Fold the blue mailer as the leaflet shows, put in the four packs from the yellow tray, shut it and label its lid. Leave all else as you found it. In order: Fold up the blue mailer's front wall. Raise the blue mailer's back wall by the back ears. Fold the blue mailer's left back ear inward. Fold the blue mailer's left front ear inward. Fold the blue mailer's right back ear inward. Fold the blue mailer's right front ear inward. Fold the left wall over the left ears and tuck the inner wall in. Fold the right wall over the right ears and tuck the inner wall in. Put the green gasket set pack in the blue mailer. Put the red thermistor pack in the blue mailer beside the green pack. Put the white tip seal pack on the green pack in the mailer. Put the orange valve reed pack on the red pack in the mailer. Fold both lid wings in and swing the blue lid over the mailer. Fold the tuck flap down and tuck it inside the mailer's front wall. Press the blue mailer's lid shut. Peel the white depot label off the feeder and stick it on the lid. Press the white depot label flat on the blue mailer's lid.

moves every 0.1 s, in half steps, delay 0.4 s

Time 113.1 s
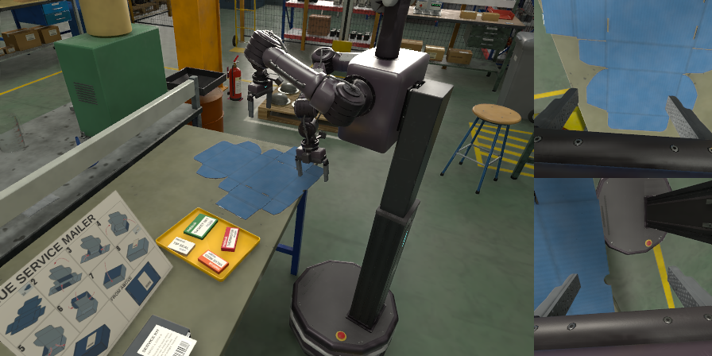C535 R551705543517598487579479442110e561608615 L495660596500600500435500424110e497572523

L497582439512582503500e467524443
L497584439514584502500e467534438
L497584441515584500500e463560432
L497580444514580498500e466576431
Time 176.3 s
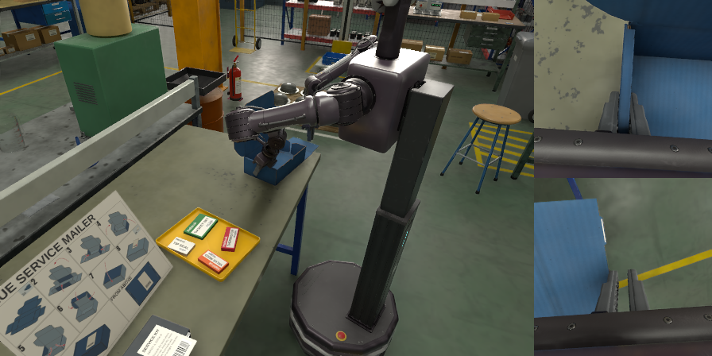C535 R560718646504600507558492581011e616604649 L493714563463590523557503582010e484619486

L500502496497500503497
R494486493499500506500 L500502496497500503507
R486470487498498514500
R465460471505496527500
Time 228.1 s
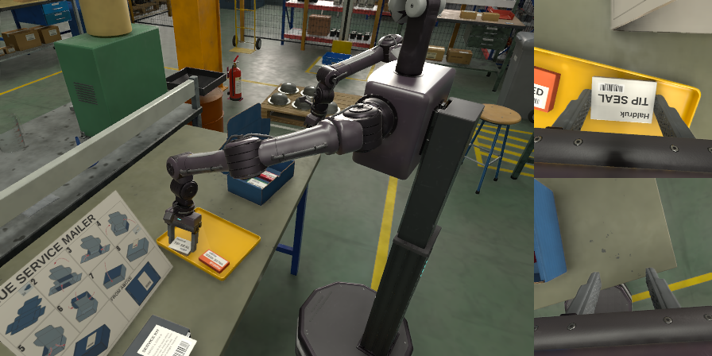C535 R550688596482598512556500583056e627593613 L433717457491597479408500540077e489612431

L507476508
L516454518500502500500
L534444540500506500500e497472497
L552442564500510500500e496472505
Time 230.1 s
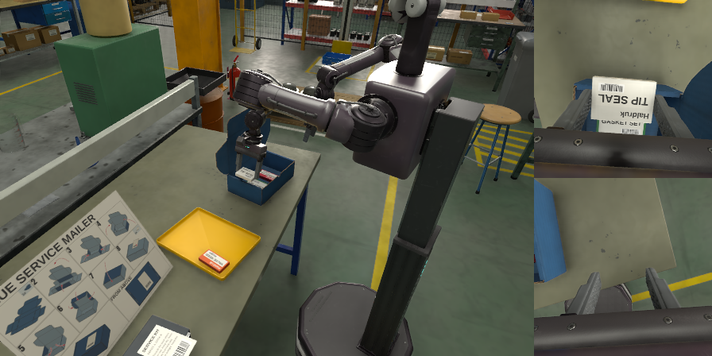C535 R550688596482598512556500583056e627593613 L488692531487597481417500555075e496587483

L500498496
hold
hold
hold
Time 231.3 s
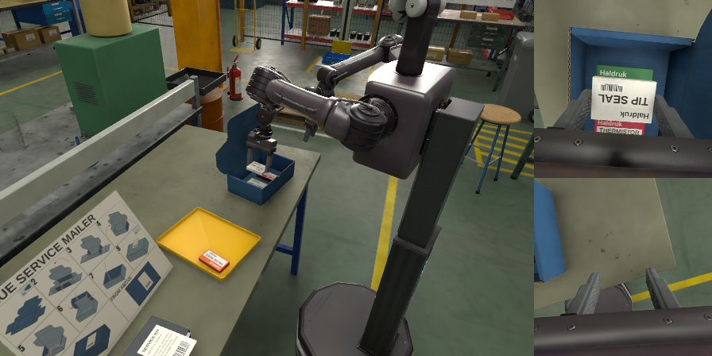C535 R550688596482598512556500583056e627593613 L494694542487597481417500555075e500590491

L499558497
L498568499
L502566496
L502552496
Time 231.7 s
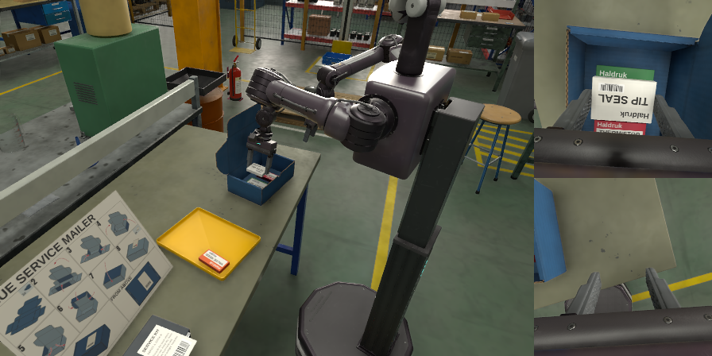C535 R550688596481598512556500583056e627593613 L494697542487597481417500555075e500591491

L500530496
L501514498500500500513
hold
hold
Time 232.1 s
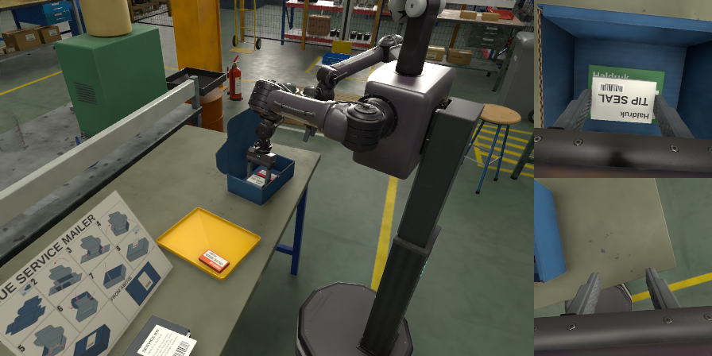C535 R550688596482598512556500583056e627593613 L494713542487597481417500555075e502602494

hold
hold
hold
L502496496
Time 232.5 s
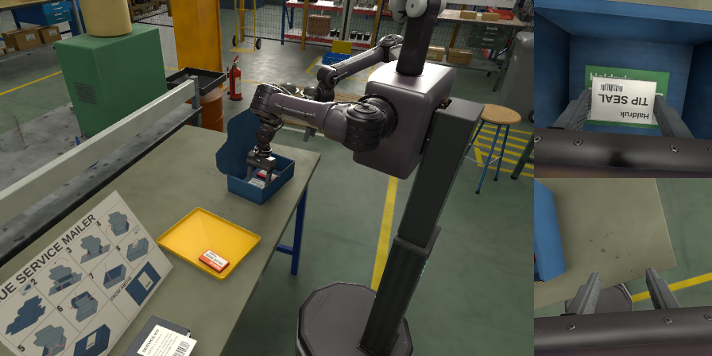C535 R550688596481598512556500583056e627593613 L494715542487597481417500555075e503604495

L500474496
L498448495e494466493
L495424487e485446480
L488414474e480440467
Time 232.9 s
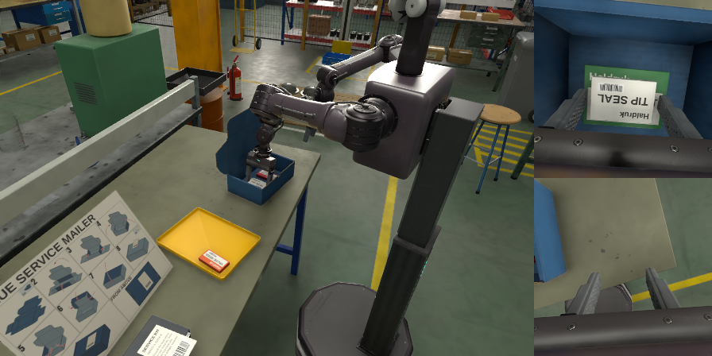C535 R550688596482598512556500583056e627594613 L494715542487597481417500555088e503604495

L474420452
L460436430
L447460414
L439480403
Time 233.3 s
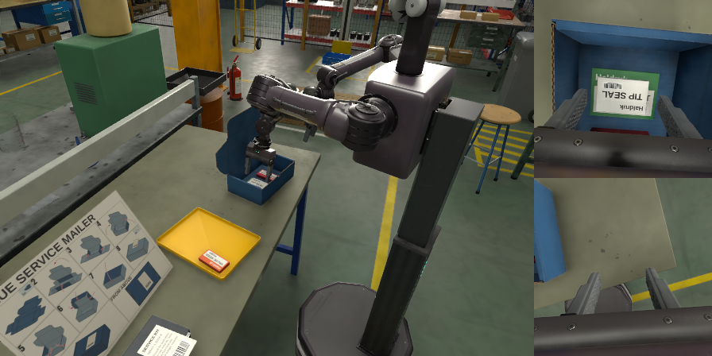C535 R550688596482598512556500583056e627594613 L493700540487597481417500556088e499593490

L437492398e475482416
L440498397500500500497e481486416
L455504389500502500496e486492407
L473512377500506500500e490504398
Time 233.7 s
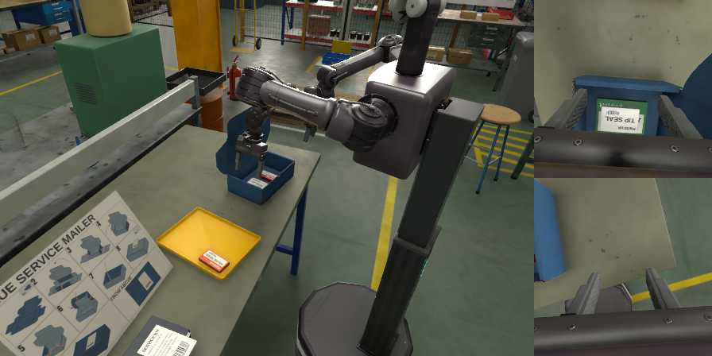C535 R550688596481598512556500583056e627594613 L481690522487597481417500555088e491585472

L480516381500516500497e494528385
L482518386500532500500e504540378
L482522397500554500497e517546373
L485526409500570500500e530548377
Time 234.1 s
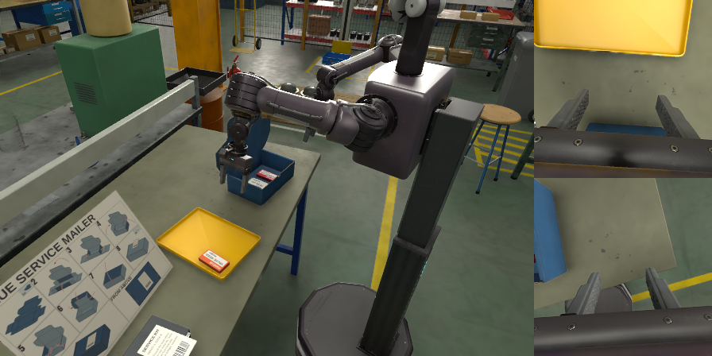C535 R550688596482598512556500583056e627593613 L471691498487597482418500557084e488582449

L488528417499578502497e541540389
L489526424499582502500e553528396
L490524427500582500497e561528403
L491522430500580500500e572534408
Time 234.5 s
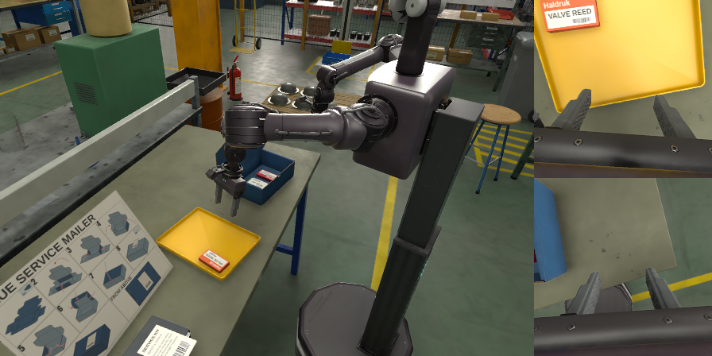C535 R550688596482598512556500583056e627593613 L467697475482598488445500584078e492592420

L489516429500578500497e574532422
L486512425499578502500e569522437
L487508432499572502497e554512455
L492504446500560500500e535504472
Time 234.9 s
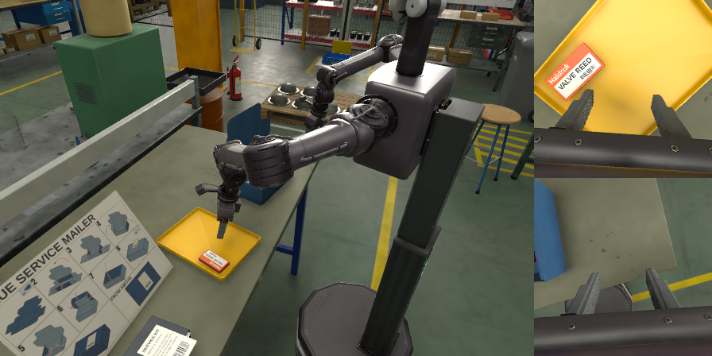C535 R550688596482598512556500583056e627594613 L464702459478598501504500600072e506600397

L496502465500540500497e517500486
hold
L502498501500504500497
hold
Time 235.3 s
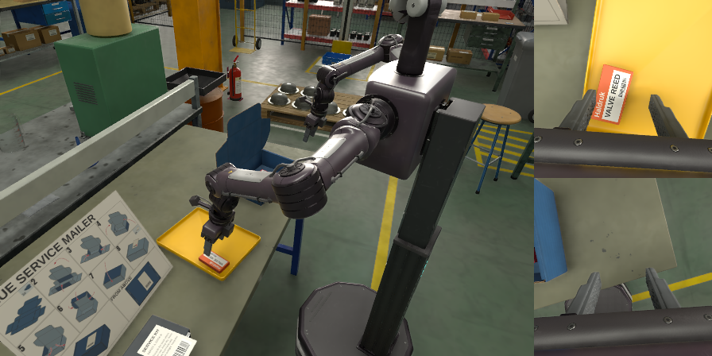C535 R550688596482598512556500583056e626593613 L461705444481597512554500584066e519603386

L503496499499500502497
hold
L502498501500500500497
hold
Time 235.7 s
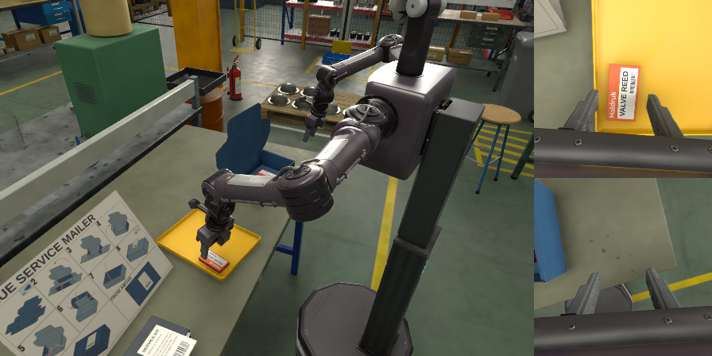C535 R549688596482598512556500583056e626594613 L461705442482597514560499580060e520603385

hold
L504498500
L504500500
L505512498500498500500
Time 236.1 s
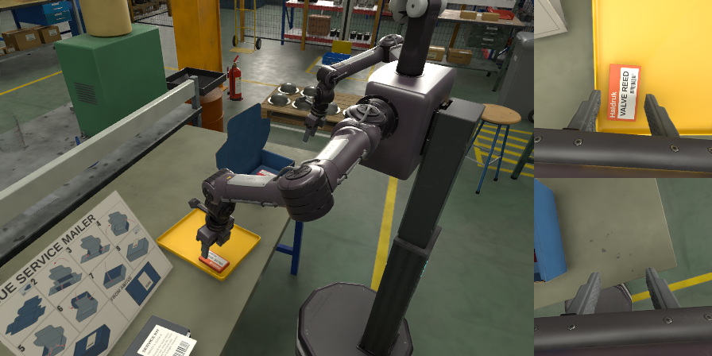C535 R550688596482598512556500583056e626594613 L460705442482597514560500580054e520603385

L507524499
L507532499500498500500
L504536500
L504534500
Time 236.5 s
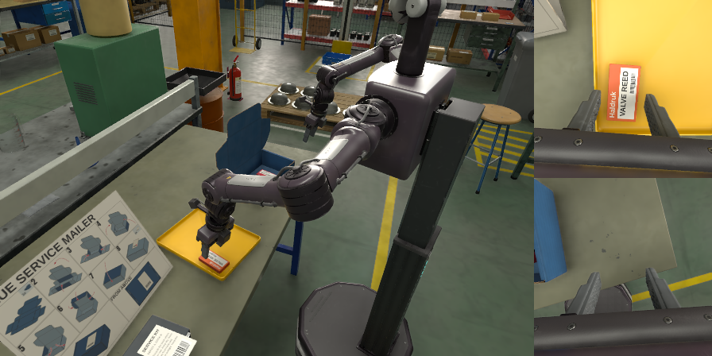C535 R550688596482598512556500583056e626594613 L461706442482597514560500580054e520603386

L503528499
L502520501
L503510499499500502497
L504504502499500502496
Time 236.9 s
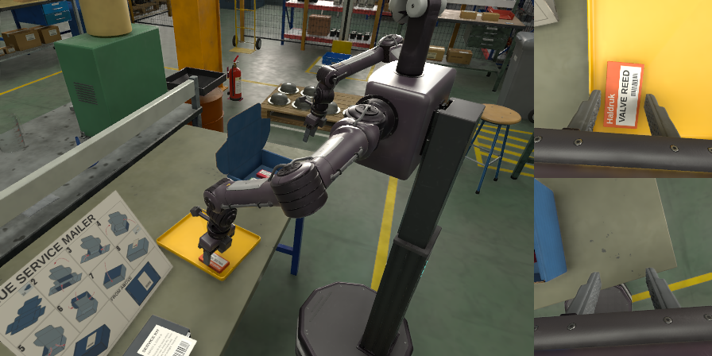C535 R549688596482598512556500583056e626594613 L461714442482598513559500581054e516603388

L504500502
hold
L503498499500500500497
hold
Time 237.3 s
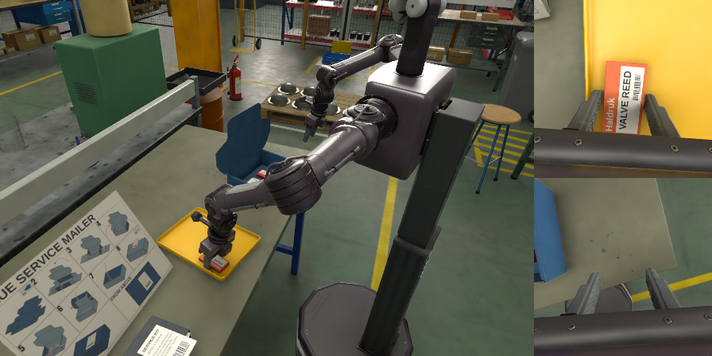C535 R549688596482598512556500583056e626594613 L461718442482597513559500581054e515603389

L503498499502500501497
hold
L504494502500500500500
L505476509500500500496
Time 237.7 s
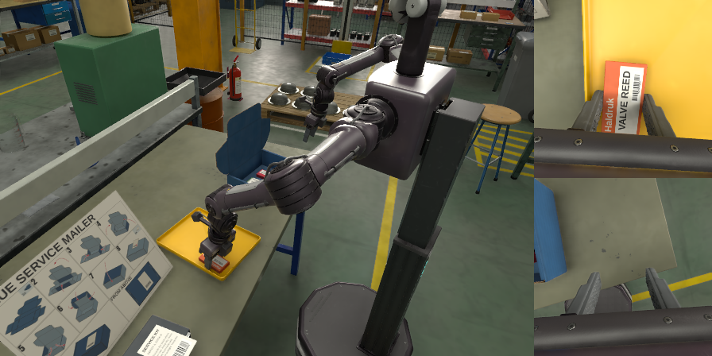C535 R550688596482598512556500583056e626594613 L461718442482597513559500581048e514603389

L505456522500500500509
L510444549500498500500
L516442576
L521446598500498500500
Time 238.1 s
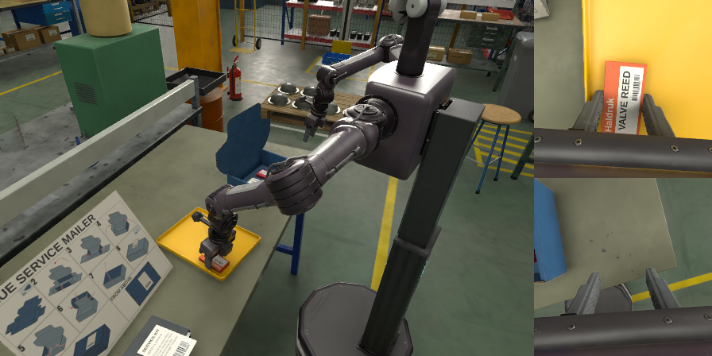C535 R549688596482598512556500583056e626594613 L462717442482597513559500581047e515603389

L521448611500496500500
L522450618498496499500
L522454618498496499500
L523462621
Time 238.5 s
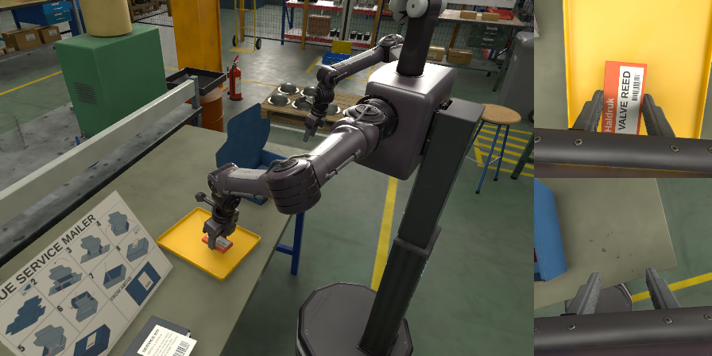C535 R550688596482598512556500583056e626594613 L465704458481597514558500582047e512602391

L525470622
L529476624502498501500e445486613
L531482623e453490619
L542490619e465496623
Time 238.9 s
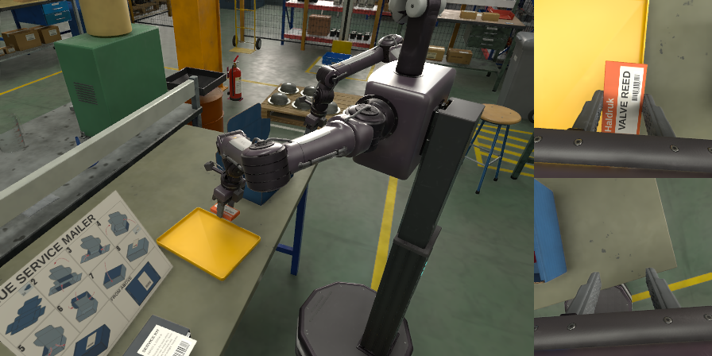C535 R549688596482598512556500583056e626594613 L469694485481597512556500583047e497599408

L557496615e477496626
L566498610e488502625
L569498607
L572500606
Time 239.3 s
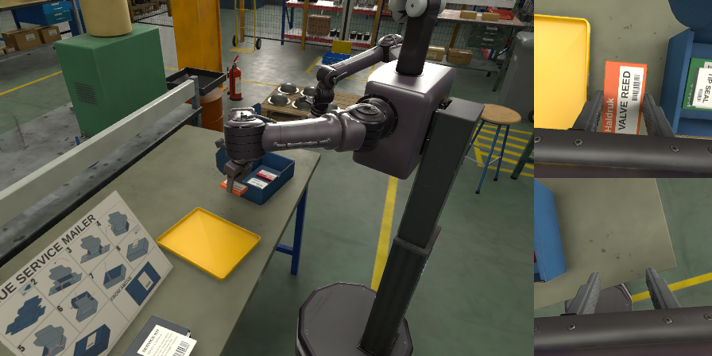C535 R550688596482598512556500583056e626593613 L474690509481597512555500584047e489597427

L570502605
L566508601
L561514592
L549514576
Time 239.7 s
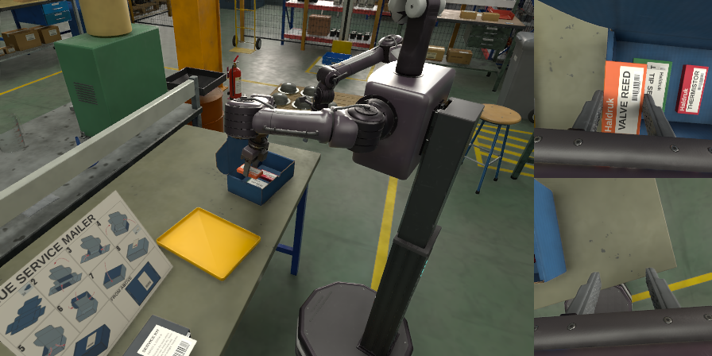C535 R550688596482598512556500583056e627594613 L491691537481597512555500584047e487598461

L536512554
L519506526
L505500504
hold
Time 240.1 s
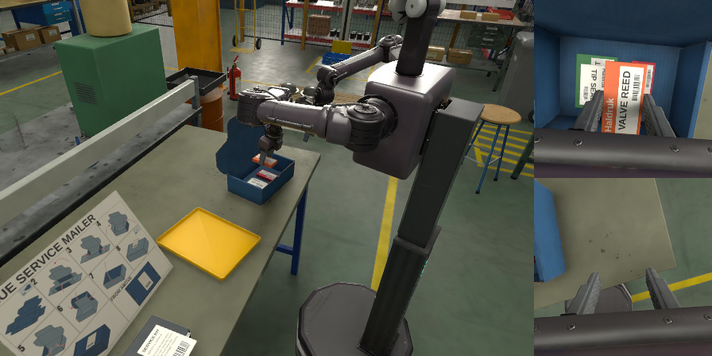C535 R550688596482598512556500583056e627594613 L503693556481597512555500584047e493601479

L500498496
R499496497500498500497 L502502496
R488482492498482499497 L501518498
R474466486499464497500 L501536498
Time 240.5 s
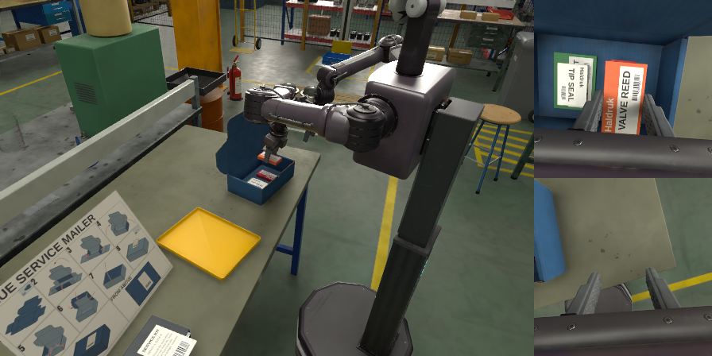C535 R550688596482598512556500583056e627594613 L506694561481597513555500584047e497603487

R459450479500448496500 L500556496e507524508
R448440474499434493500 L498568495
R440432472499426493497 L500562496
R438428471499422493500e435452479 L502548496
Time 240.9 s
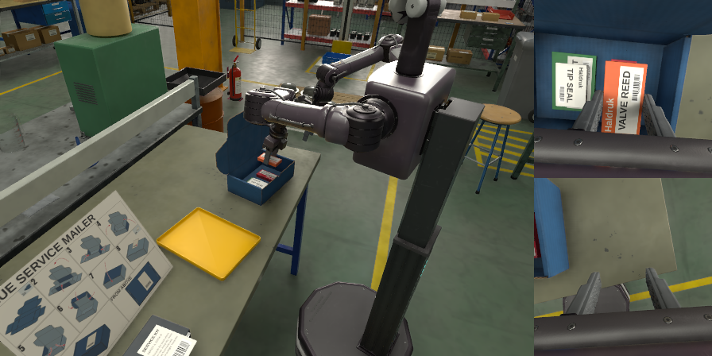C535 R547685595481598509544500590056e625592613 L506699562481597512555500584047e497605487

R437428473500420491497 L502528496
R438432478502418492500 L502514496500500500512
R433444493503420493497
R429460511503424493500e408458442 L502496496
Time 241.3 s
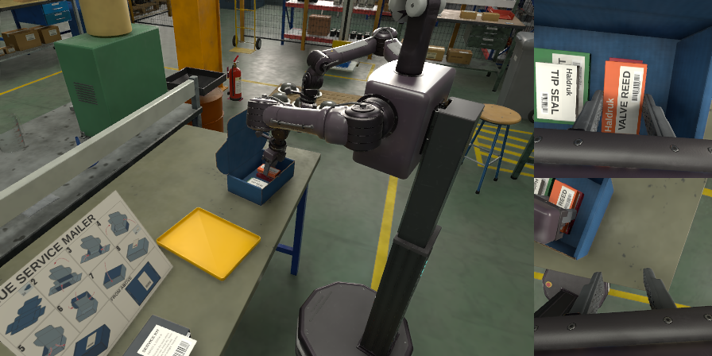C535 R536672590483599499498500600050e617586611 L506711561481597512555500584047e499610489

R425474529503434495497e406462432 L502474496
R425482542503450497500e409482431 L498444495
R438486539503468499497 L494412489
R453490529502484501500 L489392477500506500497
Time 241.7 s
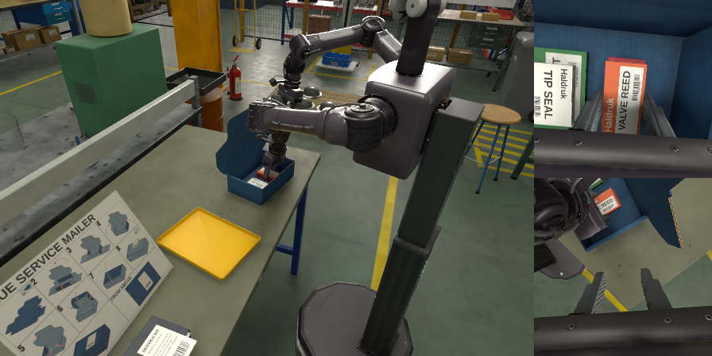C535 R519658589494600492435502576044e596573600 L506714561481597512555500584047e500613489

R477494516 L471394449497538497500
R496498505 L454406419494572495500
L445412404492588494500
L444412403492590494500
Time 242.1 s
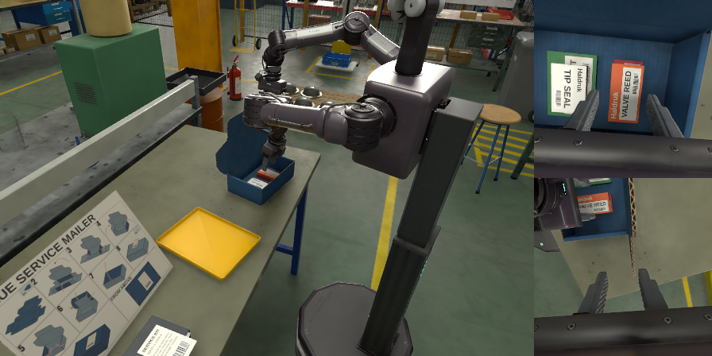C535 R504655597498600492417503556038e580571588 L504697559481597513556500583059e495603484

R503500497500500500497 L444412406492590494497e495440401
L442416411491590496500e509426423
L435424430489588499497e515432458
L426432455491584500500e518440499
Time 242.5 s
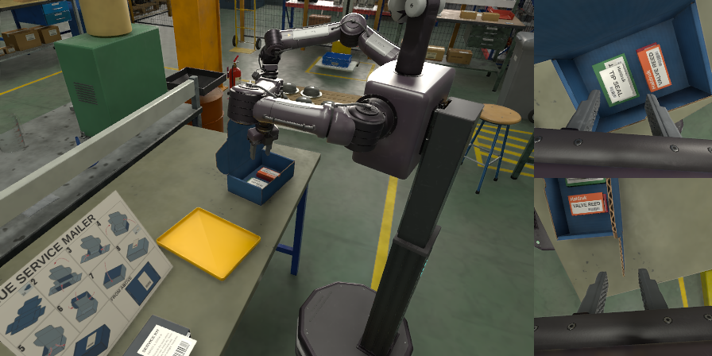C535 R503655598498600493417502555038e579571587 L493677540494599516594500535056e487590458

L416452490491570500497e519448544
L409468520493552501500e517466578
L419482533497532503497e513488586
L439490531499516502500
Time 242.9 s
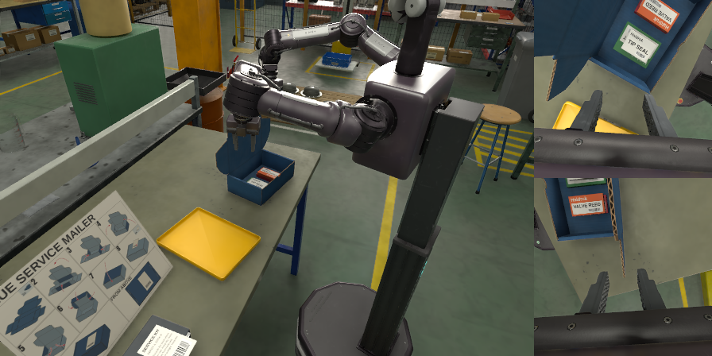C535 R503655598498600493417502555035e579571587 L478660524504599510595499470050e490575447

L468492516499506502497
hold
L504498495500500500497
hold
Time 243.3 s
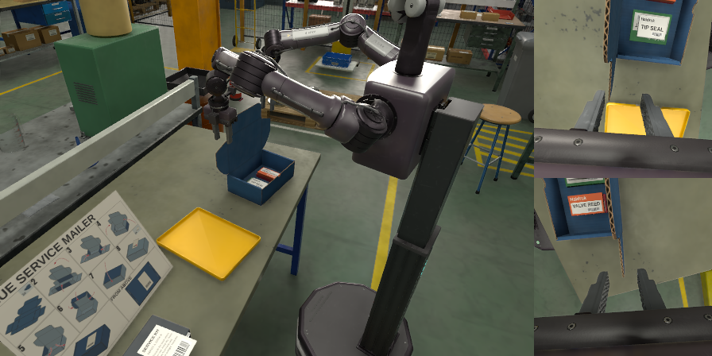C535 R503656598498600493417502555035e579572587 L460655530506600505584498445044e493570461

L503500499500498500497
hold
hold
hold
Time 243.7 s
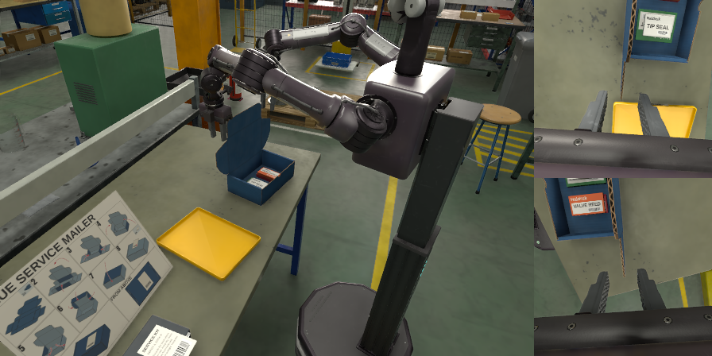C535 R503655598498600493417502555035e579571587 L459655531506600505583498444038e494570463

hold
R506496496 L506498496
L508500497
R505498498
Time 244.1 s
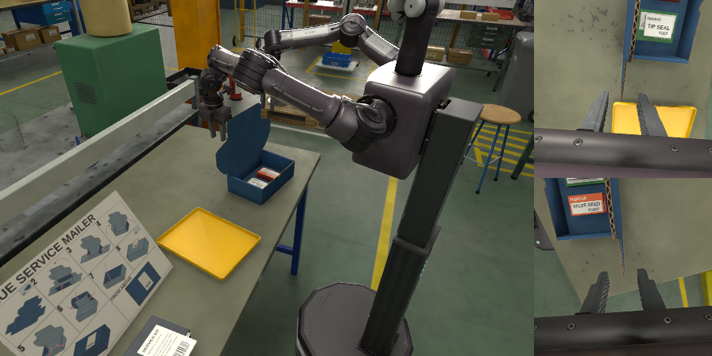C535 R503655598498600493417502555035e579572587 L459655531506600505584498445035e494570463

hold
hold
hold
R505512498 L503512499
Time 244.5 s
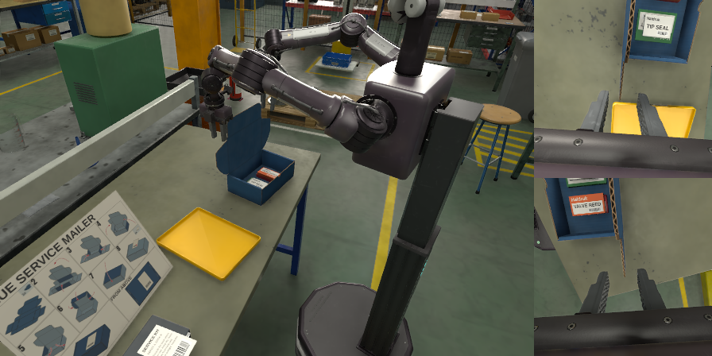C535 R503655598498600493417502555035e579571587 L459655531506600505584498445035e494570463

R503530497502500501497 L504528502499500502497
R501550498 L503548503
R502562496 L503560503501502503500
R502554496 L503554503502502501497
R503534497 L504534502
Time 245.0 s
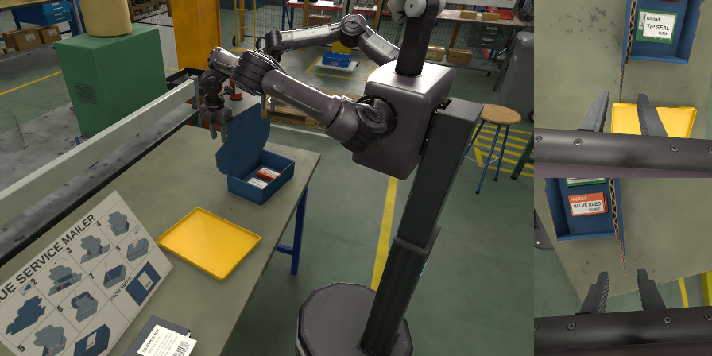C535 R503658597498600493417502555035e579573588 L459658531506600505584498445035e493572463

R503516497 L504514500500500500497
L505502498
L503498497499500502497
R504498500500500500497
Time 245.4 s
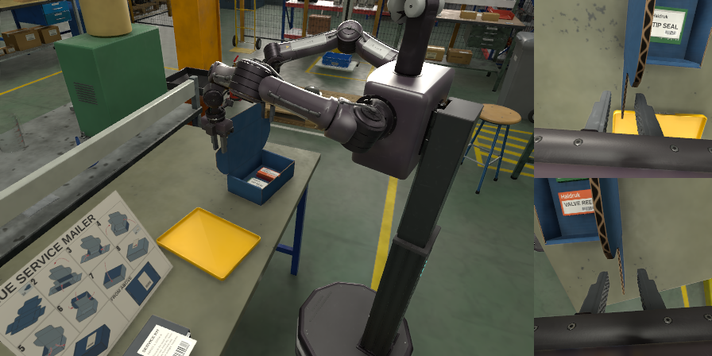C535 R503670597498600493417502555035e578578589 L459670532505600505583499444029e491578464

L503498499500500500497
R503500499500500500497
L503498499500500500497
R505498498500500500497
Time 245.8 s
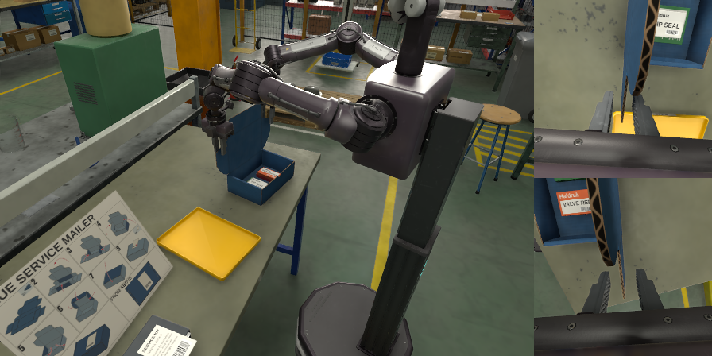C535 R503670597497600494417501555029e578579589 L459670532505600505583499444023e491578465

R505498498 L505498498500500500497
R505498498500500500497
L503498499500500500497
R503500499500500500497
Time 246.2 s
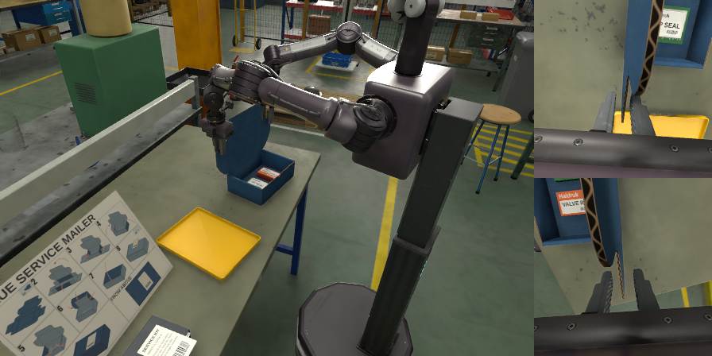C535 R503670597498600493417502555023e578579589 L459670532505600505583499444017e491578465

L503498499500500500497
R504498500500500500497
L503498499500500500497
R505498498500500500497
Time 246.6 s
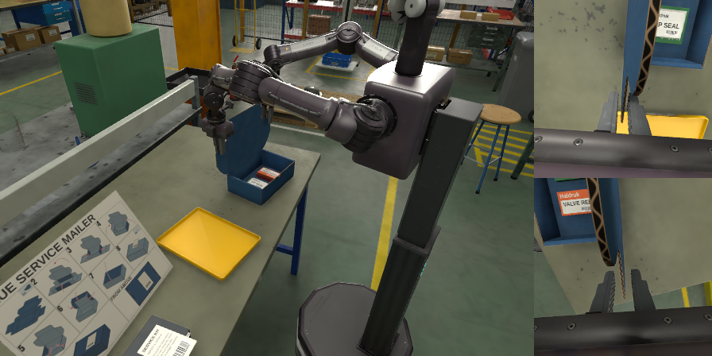C535 R503670597498600493417502555017e577579589 L459670532505600505583498444011e491578465

hold
R503500499500500500497
hold
R505498498499500502497
